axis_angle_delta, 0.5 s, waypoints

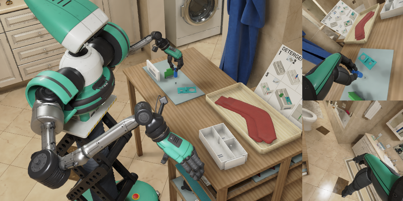R 535 -278 389, 0 0 -100, 100 0 0, 96, tips 15 -12 123, 21 106 124, 4 106 125, -13 107 122, -28 104 102. L 182 600 118, 1 0 -100, -99 -14 -1, 5, tips 15 -35 124, 24 -54 126, 7 -55 125, -10 -40 62, -21 -39 56. Base. Camera 774 -922 1196, -35 70 -62, 91 40 -7

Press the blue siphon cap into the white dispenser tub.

right position: 0.1 0.1 -0.1; rotation: 0.14 -0.99 -0.04 0.1
left position: 7.7 -7.6 1.0; rotation: -0.87 0.35 -0.34 0.2; gripper: 0.0; thumb: 0.2 -1.1 -0.3; index: -0.2 0.7 -0.2; middle: -0.1 0.6 -0.2; ring: 0.0 -0.1 -0.4; little: 0.0 -0.1 -0.3
base: 0.0 0.0 -0.1
